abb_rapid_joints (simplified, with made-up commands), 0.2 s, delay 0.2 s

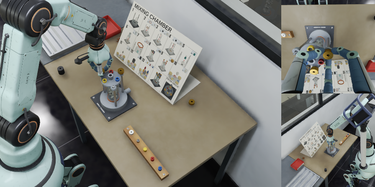R joints -22 12 119 -6 40 -33, 359 151 185, 0 0 -100, 51 86 0, 21, tips 0 -19 146, 16 9 146, -15 10 146. Torso joints 219. Base. Camera -9 -684 1235, 33 49 -81, 82 -57 -1
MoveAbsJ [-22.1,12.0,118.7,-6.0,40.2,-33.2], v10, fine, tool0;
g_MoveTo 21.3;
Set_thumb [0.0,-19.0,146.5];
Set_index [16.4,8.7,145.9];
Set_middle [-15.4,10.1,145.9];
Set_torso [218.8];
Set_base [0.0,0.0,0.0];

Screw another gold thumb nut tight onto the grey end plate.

MoveAbsJ [-22.1,11.9,118.6,-5.9,40.5,17.5], v10, fine, tool0;
g_MoveTo 6.3;
Set_thumb [0.0,-9.4,142.3];
Set_index [5.4,4.6,140.9];
Set_middle [-6.9,2.6,140.9];
Set_base [0.1,0.1,0.0];
